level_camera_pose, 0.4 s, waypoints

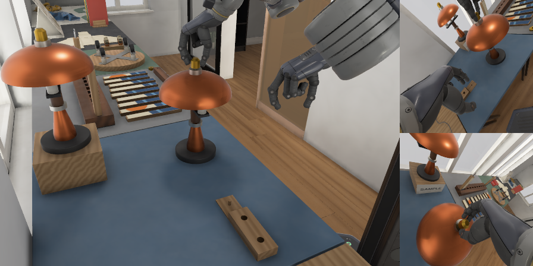R -10 267 841, 0 100 0, -86 0 51, 26, tips 14 26 124, 25 68 125, 6 67 125, -10 41 57, -22 40 52. L 219 316 679, 0 100 0, 100 0 1, 55, tips 15 -12 124, 24 -82 126, 6 -82 126, -10 -40 66, -22 -39 59. Base. Camera 1348, 0 51 86, 100 0 0
R497567460500600500414500551026t500500500i500500500m500500500r500500500l500500500 L555579420500600500600500501055t500500500i500500500m500500500r500500500l500500500 B500500500

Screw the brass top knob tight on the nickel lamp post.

R498567460501600500400501506031t501497500i499502500m500504500r500498506l501499505 L555579420499600500600501501056r500500499
